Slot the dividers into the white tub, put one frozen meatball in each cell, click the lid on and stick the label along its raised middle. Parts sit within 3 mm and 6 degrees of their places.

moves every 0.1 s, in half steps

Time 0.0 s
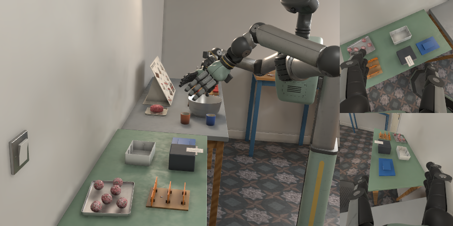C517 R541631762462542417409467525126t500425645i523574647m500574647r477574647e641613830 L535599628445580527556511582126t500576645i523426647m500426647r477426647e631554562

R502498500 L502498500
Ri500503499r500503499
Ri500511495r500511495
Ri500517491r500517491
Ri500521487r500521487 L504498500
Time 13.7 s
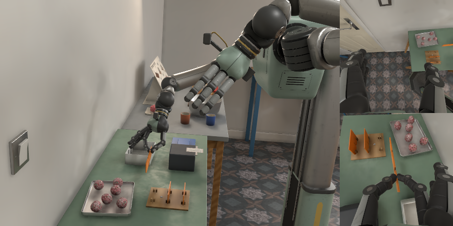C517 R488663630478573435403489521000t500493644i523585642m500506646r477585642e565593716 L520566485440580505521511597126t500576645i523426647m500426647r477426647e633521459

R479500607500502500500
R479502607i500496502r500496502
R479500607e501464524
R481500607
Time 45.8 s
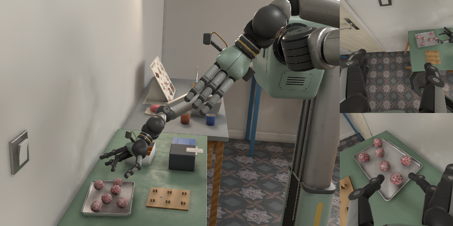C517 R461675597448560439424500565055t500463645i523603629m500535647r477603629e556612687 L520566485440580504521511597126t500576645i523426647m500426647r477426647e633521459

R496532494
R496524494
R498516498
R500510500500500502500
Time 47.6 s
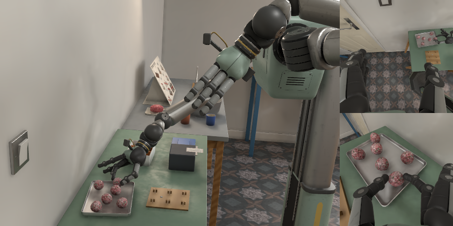C517 R460682595448560439424499565031t500474645i523599632m500522646r477601631e555613683 L520566485440580505521510597126t500576645i523426647m500426647r477426647e633521459

R502488502i500493506m500488497r500494505
R504468504t500509497i500494505m500487496r500493505
R505448514500502500500i500494504
R507436530500506498500t500510498m500486496r500493504
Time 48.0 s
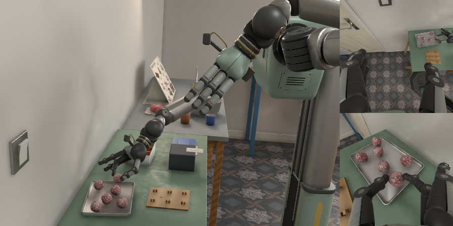C517 R460678596447560440424499565030t500475644i523593637m500522646r477593637e556612686 L519567484440580505521510597126t500576645i523426647m500426647r477426647e633521459

R510442552500514498500r500493504
R515458577500522500500i500501499m500485495r500493504e537486560
R518476595500526500500t500510497m500484495r500493504e547484564
R518488603500528498500r500494503e552486556
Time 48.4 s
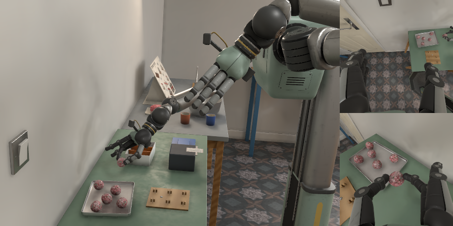C517 R462667609441561447433500574030t500475645i523585643m500522646r477585641e563609699 L520566485440580505521510597126t500576645i523426647m500426647r477426647e633521459

R518496605500530498500t500511496m500483494r500494503e554486552
R517498607500530500500e552482548
R518498605502530500500m500482494e548480544
R518498605502530500500e546476542
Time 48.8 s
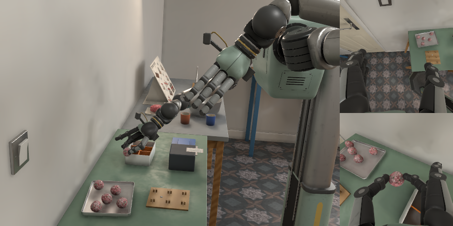C517 R466666635430562464454500589029t500475645i523584643m500522646r477579645e575605709 L520566485440580505521510597126t500576645i523426647m500426647r477426647e633521459

R517498607502532500500e542476540
R517498607502532498500
R518498605500530498500
R518498605502530500500
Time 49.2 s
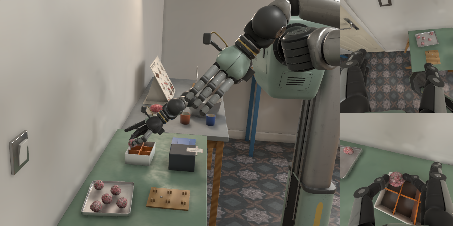C517 R470666659425563481475499597029t500475644i523584643m500522646r477578645e584599717 L520566485440580505521511597126t500576645i523426647m500426647r477426647e633521459

R516500595502528500500
R514502587502526500500e519476521
R511506567502518500500
R508512540500512500500
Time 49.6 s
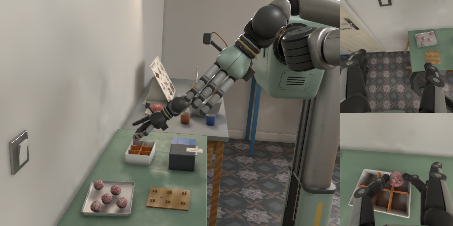C517 R473667677423563496493498600029t500475644i523584643m500522646r477578645e589594722 L520566485440580504521511597126t500576645i523426647m500426647r477426647e633521459

R505514520
R504510506500502500500
R502504500
hold
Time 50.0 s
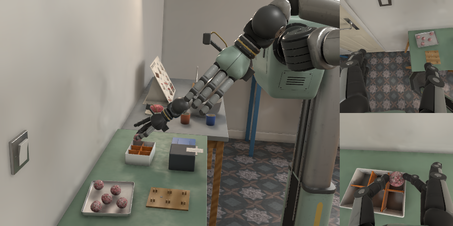C517 R473669680423563498496498600029t500475644i523584643m500522646r477578645e590595722 L520566485440580504521511597126t500576645i523426647m500426647r477426647e633521459

hold
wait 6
R502498498
hold
hold
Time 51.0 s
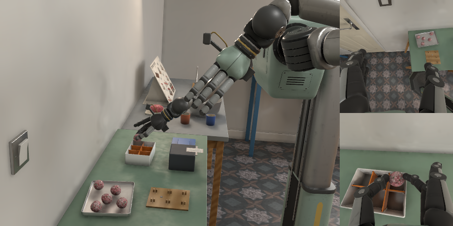C517 R473669679423563498496498600029t500475644i523584643m500522646r477578645e590595721 L520566485440580504521511597126t500576645i523426647m500426647r477426647e633521459

hold
R502510502
R502520502
R502520502
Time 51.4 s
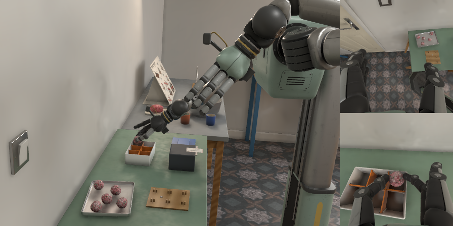C517 R473672679423563498496498600029t500475644i523584643m500522646r477578645e590596720 L520566485440580504521511597126t500576645i523426647m500426647r477426647e633521459

R502514502
R502508500
R502504500
hold
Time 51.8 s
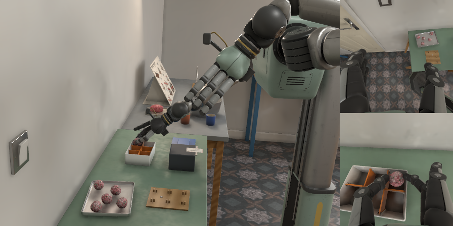C517 R473674679423563498496498600029t500475644i523584643m500522646r477578645e590597719 L520566485440580504521511597126t500576645i523426647m500426647r477426647e633521459

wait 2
Rt500506498i500503499m500491497
R502496500t500499500i500501500m500499500
Rm500501500
R502494502i500498501
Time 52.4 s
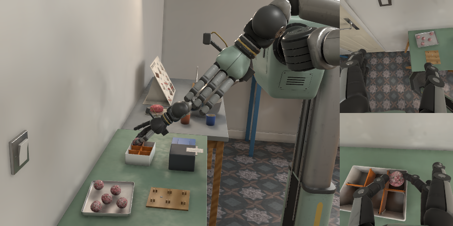C517 R473674679423563498496498600032t500474645i523585643m500523647r477578645e590597719 L520566485440580504521511597126t500576645i523426647m500426647r477426647e633521459

R502480500t500499500m500501500
R502464496i500499501m500501500r500502499
R499456472500494500500t500495500i500510493m500506500r500512494
R496456446502488502500t500491500i500511493m500509500r500514492e486494503
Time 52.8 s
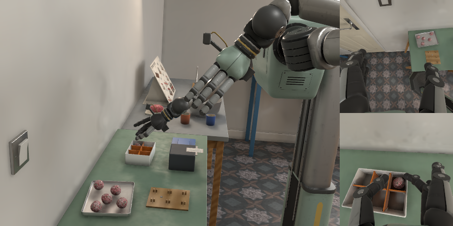C517 R473667677423563497494498600035t500473645i523585642m500525647r477581643e590595721 L520566485440580504521511597126t500576645i523426647m500426647r477426647e633521459

R493472424502484502500t500490500i500515489m500510500r500514492
R492492410502482502500t500493500r500513491
R490504401502480502500r500510492
R492508400502478504500i500504497r500507494
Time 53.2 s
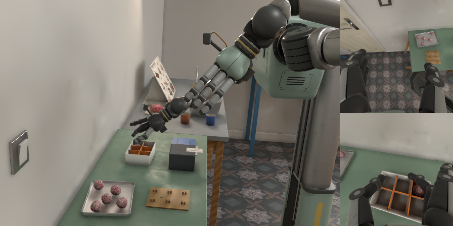C517 R471665658423562488481496598053t500464645i523598634m500534646r477599633e585601716 L519566485440580504521511597126t500576645i523426647m500426647r477426647e633521459

R492508400502478504500i500504496e470534461
R492510400500478502500e466530458
R490510399500478502500i500503497r500503497e466530454
R492510398502478504500e466530451
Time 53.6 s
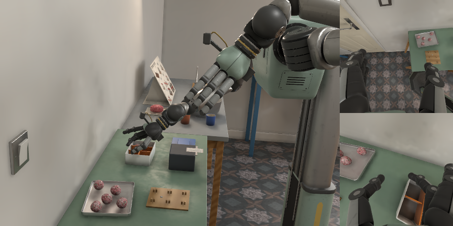C517 R468667635425561475465495594054t500464645i523601630m500535646r477601631e578608706 L520566485440580504521511597126t500576645i523426647m500426647r477426647e633521459

R492510402502478504500
R490510399502478502500r500504497
R492510402502478502500
R492510402500478502500r500503497e460518444
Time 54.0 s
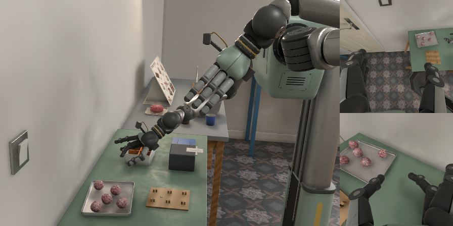C517 R466670613428560464450492586054t500463645i523602629m500535646r477602630e571614695 L520566485440580504521511597126t500576645i523426647m500426647r477426647e633521459

R492510402500480502500r500501499e456512444
R490508403502480502500e456510442
R492508412502480502500e462508444
R493506426500484502500e468506451
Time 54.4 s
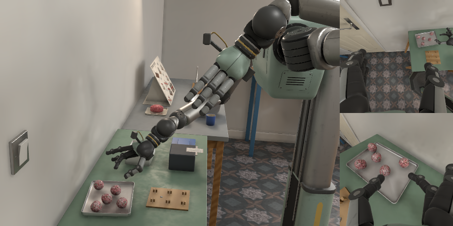C517 R463672591434559454438490578054t500463645i523602629m500535646r477603629e562616682 L519567484440580504521511597126t500576645i523426647m500426647r477426647e633521459

R496504448500488502500e477502465
R499502470500492502500
R501500486
R502498494500498500500
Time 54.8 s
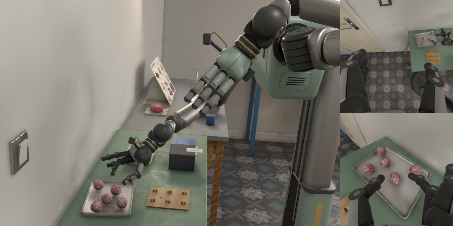C517 R462673583436558450433489574054t500463645i523602629m500535646r477603629e558617677 L520566484440580505521510597126t500576645i523426647m500426647r477426647e633521459

hold
R500498502
hold
hold
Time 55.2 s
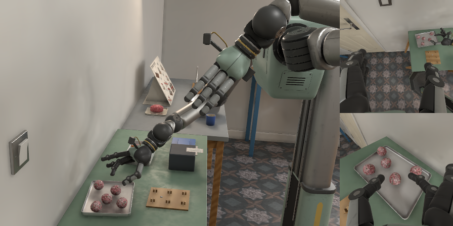C517 R462673582436559450433489573054t500463645i523602629m500535646r477603629e558617677 L520566485440580505521511597126t500576645i523426647m500426647r477426647e633521459

hold
hold
hold
R504498504
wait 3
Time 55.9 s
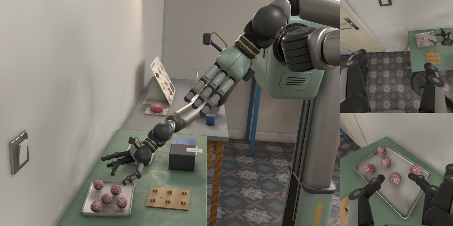C517 R462673583436559450433489573054t500463645i523602629m500535646r477603629e558617677 L520566485440580505521510597126t500576645i523426647m500426647r477426647e633521459

R498512500
R496526498
R494530496
R494530496
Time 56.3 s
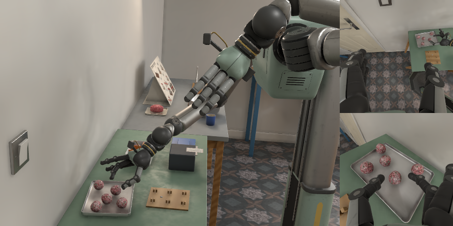C517 R461678582436559450433489573054t500463645i523602629m500535646r477603629e558617674 L520566485440580505521511597126t500576645i523426647m500426647r477426647e633521459

R496524496
R498516498
R500508500
R502506502
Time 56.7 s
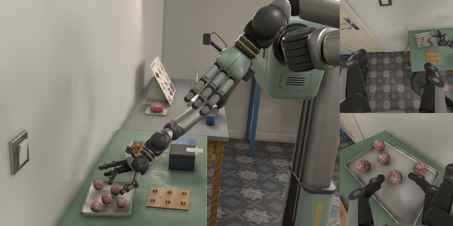C517 R460682581436559450433489573054t500463645i523602629m500535646r477603629e557618671 L520566484440580505521510597126t500576645i523426647m500426647r477426647e633521459

hold
hold
hold
R502498498t500503500m500497500
R500498496498500498500t500507500m500493500
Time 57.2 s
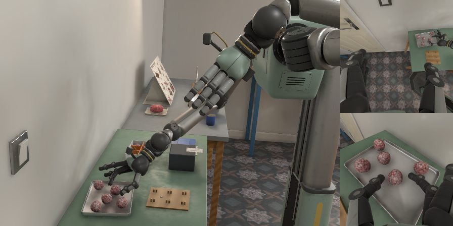C517 R460682581436559450433489573054t500464645i523602629m500535646r477603629e557618671 L520566485440580505521510597126t500576645i523426647m500426647r477426647e633521459

Rt500510500m500490500
R502498502t500512500m500488500
Rt500503499m500496499r500499501
Rt500507499i500496503m500490498r500495504
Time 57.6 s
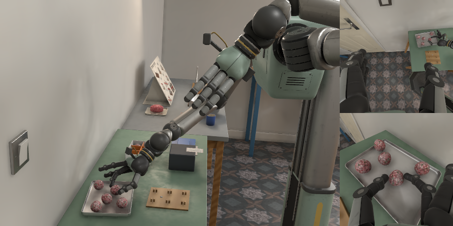C517 R460683581437559450433491573034t500473645i523602629m500525647r477603629e557618670 L520566484440580505521510597126t500576645i523426647m500426647r477426647e633521459

Rt500510497i500494505m500485495r500494505
Rt500512497i500494505m500483495r500494505
Rt500512497i500494505m500483495r500494505
R502496502i500494505r500494505
